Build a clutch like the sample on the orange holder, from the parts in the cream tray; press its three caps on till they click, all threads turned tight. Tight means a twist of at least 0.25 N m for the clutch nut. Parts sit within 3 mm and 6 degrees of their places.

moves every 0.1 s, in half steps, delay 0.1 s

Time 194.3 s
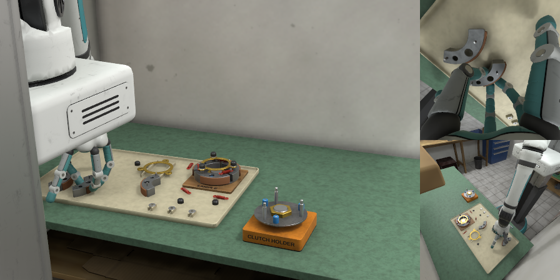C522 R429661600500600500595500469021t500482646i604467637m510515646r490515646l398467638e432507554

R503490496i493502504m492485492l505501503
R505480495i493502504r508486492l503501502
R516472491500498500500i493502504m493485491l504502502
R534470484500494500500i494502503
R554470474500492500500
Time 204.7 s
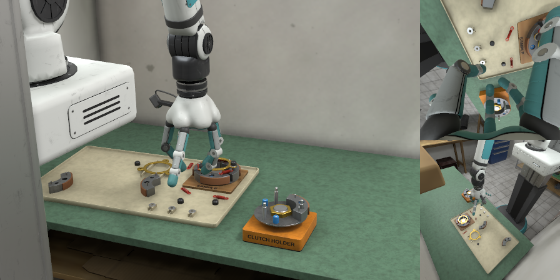C522 R486640575501600500600499496034t500474647i613464629m515520646r486520647l388464630e470485535

R402500540500510502500l498499498
R402502540500512502500
R402502540502512500500
R403502538502510500500l499500499
R403502538502510502500
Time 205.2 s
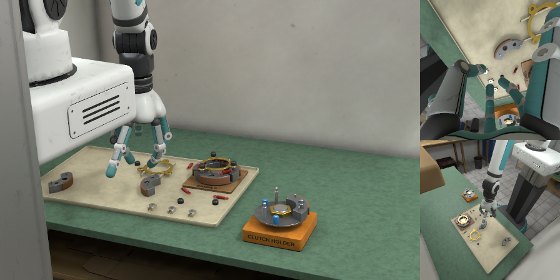C522 R459641587501600500599499485034t500474647i613464629m515520646r486520647l387463629e452486542

R404504540502512502500
R404506540500512500500
R402506540500510500500
R405506538502510502500l498499498
R414508534502510502500
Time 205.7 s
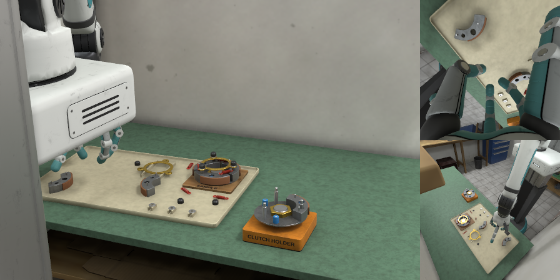C522 R431643598501600500597499475034t500474647i613464629m515520646r486520647l389464631e435491547

R425510528500508500500
R442508523500506500500l500500499
R458508516502506502500
R478506508
R492504500l496499497
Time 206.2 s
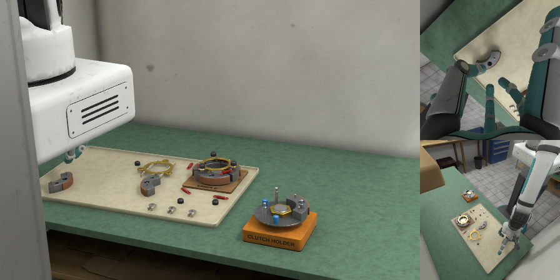C522 R415646605500600500595500468034t500474647i613464629m515520646r486520647l390464632e425498549

Rl496499496
hold
Rl499500499
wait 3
R503496496
hold
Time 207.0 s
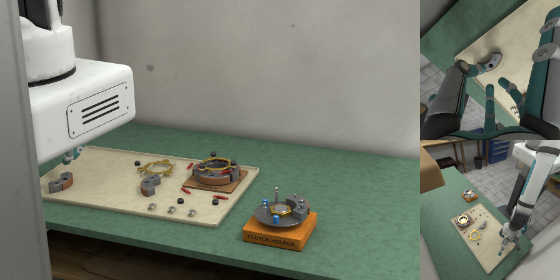C522 R414646606500600500595500468034t500474647i613464629m515520646r486520647l387464629e424498550

hold
hold
R502524498
R502548498500498500500
R503550496
R500540498
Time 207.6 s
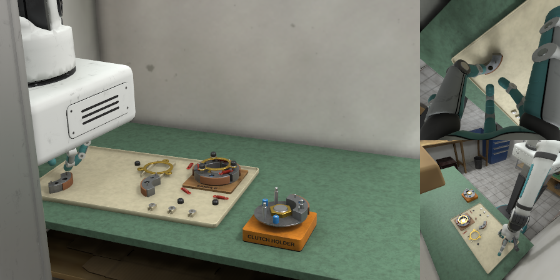C522 R415651606500600500595500469034t500474647i613464629m515520646r486520647l387464629e424503552

R501530496
R501522496
R500514498
R500508498
R500502498
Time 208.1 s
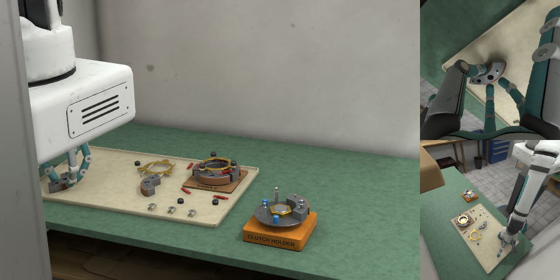C522 R415660606500600500595500469034t500474647i613464629m515520646r486520647l387464629e424509554

hold
hold
Rt500503500m498498500r502497500
Rt500507500m496495500r503496500
Rt500510500m494493500r503496500
Rt500505500m497496500r503496500
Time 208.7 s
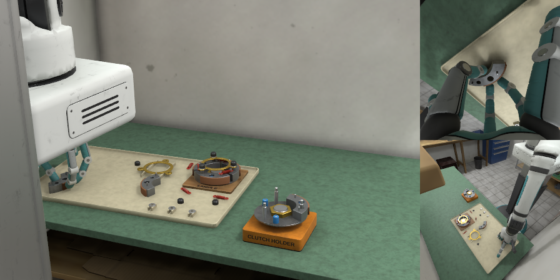C522 R415661606500600500595500469027t500479647i613464629m513518647r487518647l387464629e424510554

Rt500501499m499499499r501499499
Rt500507495i498500501m496494496r505493496l502500502
Rt500515491i495501504m493489492r508489492l506502505
Rt500519488i494502505m490486490r510485490
Rt500518489i494502505m491486491r509486491l506502505
Ri494502505l506502505
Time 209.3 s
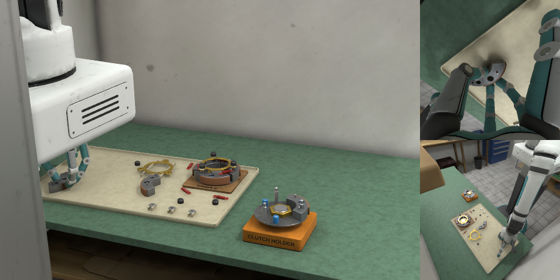C522 R415661606500600500595500469021t500482646i609464632m511516645r489516646l392465633e424510554

Ri494502505m493487493l506502505
Ri494502504l506502504
Ri494502504l506502504
R503490496i494502504r508486492l507502504
R505480497500498500500i493502504l507502504
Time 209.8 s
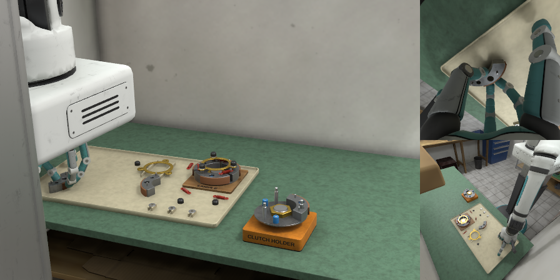C522 R415661606500600500595500469021t500482646i600468639m510516646r490516646l400468639e424510554

R516472491500490500500i493502504r507486492l506502503
R532468484500478500500m494486492l505502503
R552468476500466500500i496502502l505501502
R567470468500454500500
R579472462500446500500
